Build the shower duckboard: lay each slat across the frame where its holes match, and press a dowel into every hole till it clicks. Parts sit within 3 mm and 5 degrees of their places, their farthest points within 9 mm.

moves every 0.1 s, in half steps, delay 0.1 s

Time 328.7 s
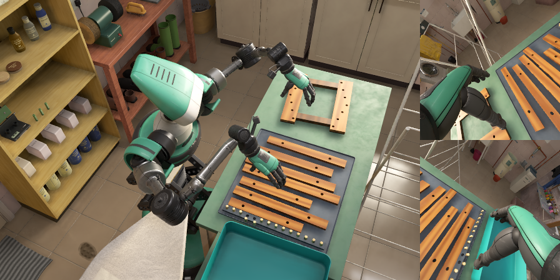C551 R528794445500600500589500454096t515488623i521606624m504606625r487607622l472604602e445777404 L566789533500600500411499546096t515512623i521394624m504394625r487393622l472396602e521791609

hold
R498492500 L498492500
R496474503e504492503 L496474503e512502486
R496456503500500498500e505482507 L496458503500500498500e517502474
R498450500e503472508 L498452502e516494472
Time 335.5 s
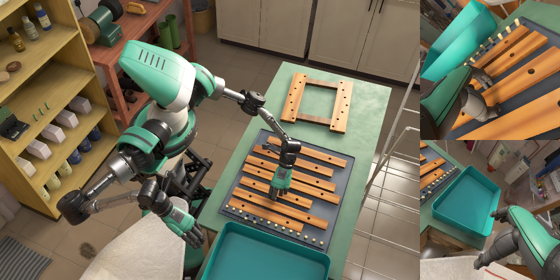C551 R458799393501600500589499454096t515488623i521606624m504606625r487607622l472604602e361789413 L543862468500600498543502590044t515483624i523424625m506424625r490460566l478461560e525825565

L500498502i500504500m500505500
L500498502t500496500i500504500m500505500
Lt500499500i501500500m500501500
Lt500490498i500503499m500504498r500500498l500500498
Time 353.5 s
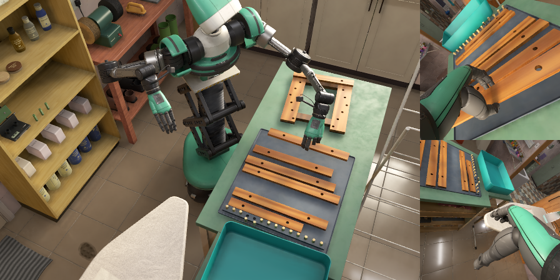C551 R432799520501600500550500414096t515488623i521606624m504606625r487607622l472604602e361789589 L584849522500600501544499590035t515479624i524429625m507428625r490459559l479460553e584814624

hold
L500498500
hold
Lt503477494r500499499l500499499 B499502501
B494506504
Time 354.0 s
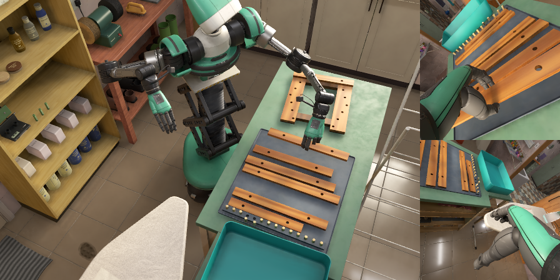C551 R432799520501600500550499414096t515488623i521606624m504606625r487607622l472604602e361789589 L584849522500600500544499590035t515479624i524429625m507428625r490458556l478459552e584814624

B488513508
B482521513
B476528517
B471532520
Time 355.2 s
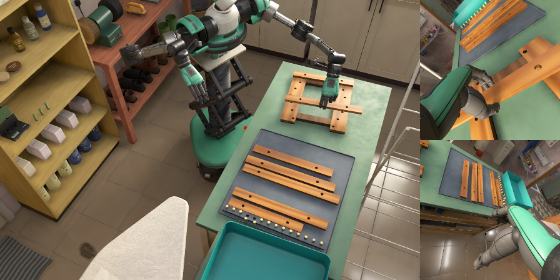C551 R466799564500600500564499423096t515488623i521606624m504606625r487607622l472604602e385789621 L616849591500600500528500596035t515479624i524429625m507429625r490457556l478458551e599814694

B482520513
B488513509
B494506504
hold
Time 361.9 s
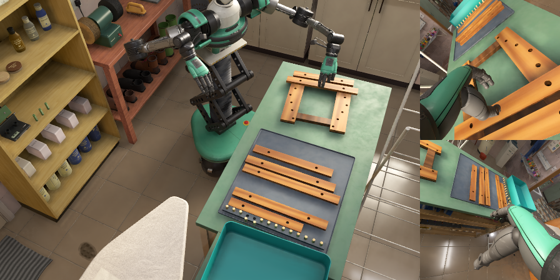C551 R467798568500600499564499423096t515488623i521606624m504606625r487607622l472604602e385789624 L617849616500600499536501593045t515483625i523423625m507423625r490460566l479461560e604817715

B530468465
B534464460
B537461456
B539458454
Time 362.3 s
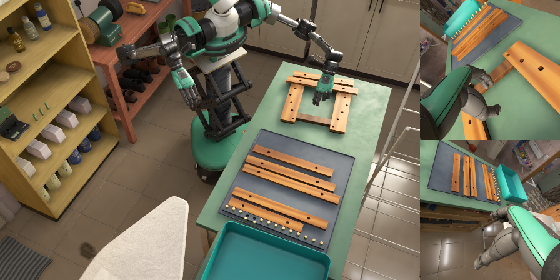C551 R449799551500600500554499416096t515488623i521606624m504606625r487607622l472604602e374789616 L603849581500600499546501589045t515483625i523423625m507423625r490460566l479461560e602817681

B540457453
B540457454
B538459456
B535463459
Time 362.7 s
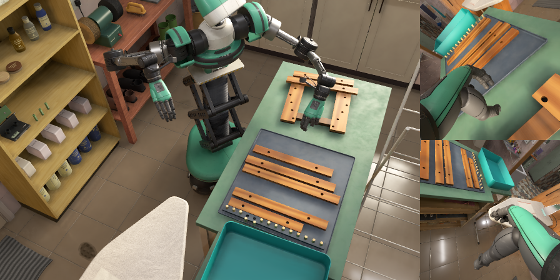C551 R425799532501600500543500410096t515488623i521606624m504606625r487607622l472604602e360789608 L582849542500600500558500582045t515483625i523423625m507423625r490460566l479461560e595817642

B532467463
B527472468
B522477475
B515484482
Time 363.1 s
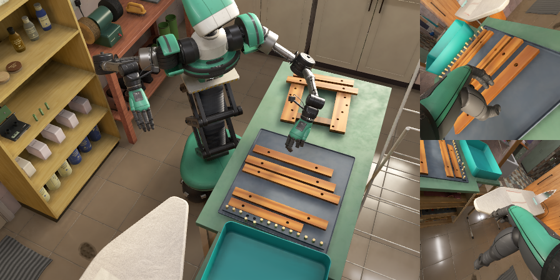C551 R407799522501600500534500406096t515488623i521606624m504606625r487607622l472604602e350789604 L565849517500600500565500576045t515483625i523423625m507423625r490460566l479461560e587817615

B509491490
hold
hold
hold
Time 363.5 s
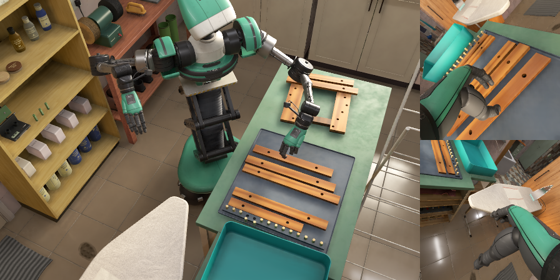C551 R404799521501600500532500405096t515488623i521606624m504606625r487607622l472604602e348789603 L561849513500600500567500575045t515483625i523423625m507423625r490460566l479461560e585817610

hold
hold
L498500483500494500500
L499498469500488500500
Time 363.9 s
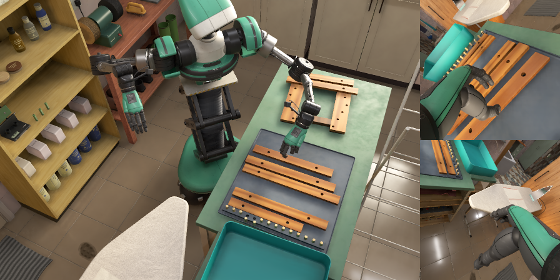C551 R404799521501600500532500405096t515488623i521606624m504606625r487607622l472604602e348789603 L561849512500600500565500576045t515483625i523423625m507423625r490460566l479461560e585817610

L500498449500480500500
L497500433500474500500
L496502425500472500500
L496506431501474498500
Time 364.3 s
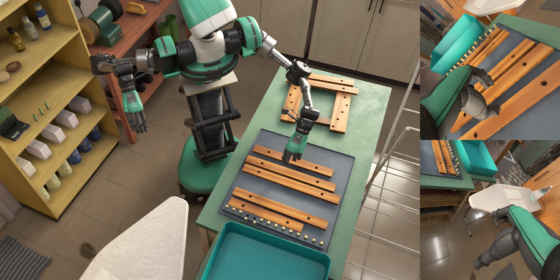C551 R404799521500600500532499405096t515488623i521606624m504606625r487607622l472604602e348789603 L561849499499600500552500586045t515483625i523423625m507423625r490460566l479461560e579816600

L497516452501482498500
L497522478498490499500
L501514493
hold
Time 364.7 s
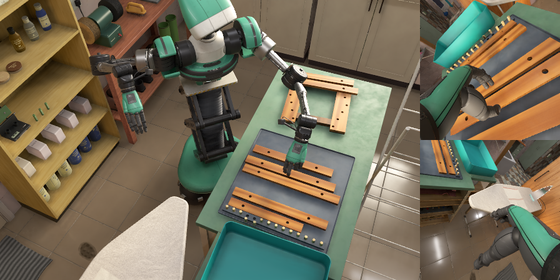C551 R404799521500600500532500405096t515488623i521606624m504606625r487607622l472604602e348789603 L561852492500600500544500590045t515483625i523423625m507423625r490460566l479461560e575816595

hold
hold
L500504500505498497500
L502508501512498494500
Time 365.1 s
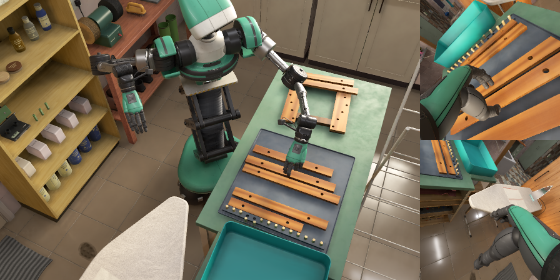C551 R404799521500600500532499405096t515488623i521606624m504606625r487607622l472604602e348789603 L561853492501600501543498590045t515483625i523423625m507423625r490460566l479461560e575815595

L500512503516500492500
L499514502517500491500
L499518502513500493500
L499524502508500496500
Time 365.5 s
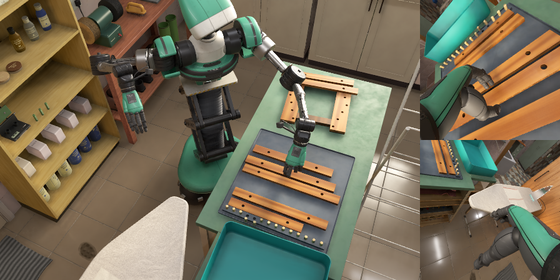C551 R404799521500600500532499405096t515488623i521606624m504606625r487607622l472604602e348789603 L561856493506599513543486589045t515483625i523423625m507423625r490460566l479461560e571813590

L502522504
L505516507
L507508511
L506504512
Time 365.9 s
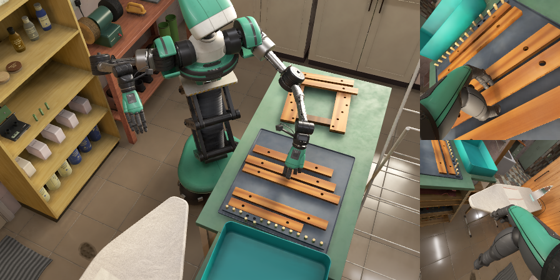C551 R404799521500600500532499405096t515488623i521606624m504606625r487607622l472604602e348789603 L562859494507599514543485589044t515483625i523423625m507423625r490460566l479461560e572814591

L504494508
L503484505
L502472501
L500468500
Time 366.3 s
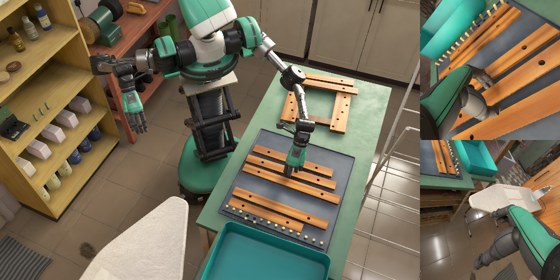C551 R404799521500600500532500405096t515488623i521606624m504606625r487607622l472604602e348789603 L563856495507599514543485589045t515483625i523423625m507423625r490460566l479461560e573813592

L500478500
hold
L500498500
hold
hold
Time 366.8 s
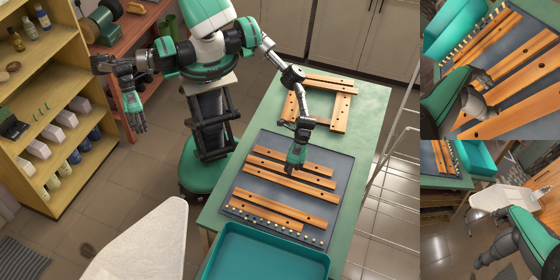C551 R404799521500600500532499405096t515488623i521606624m504606625r487607622l472604602e348789603 L562853495507599514543485589045t515483625i523423625m507423625r490460566l479461560e573812592

hold
L499500502
hold
hold
L502498501
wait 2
L498506499496498502500
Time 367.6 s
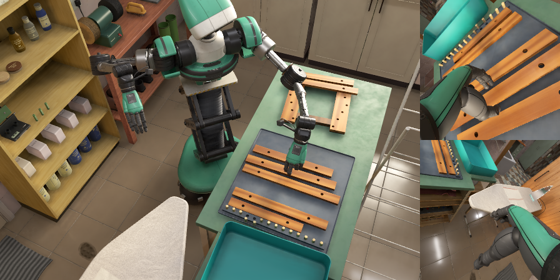C551 R404799521500600500532499405096t515488623i521606624m504606625r487607622l472604602e348789603 L562853496507599514543485589045t515483625i523423625m507423625r490460566l479461560e573812592

L498512499489498504500
L500518500484498508500
L501520498483498509500
L500526497487498507500
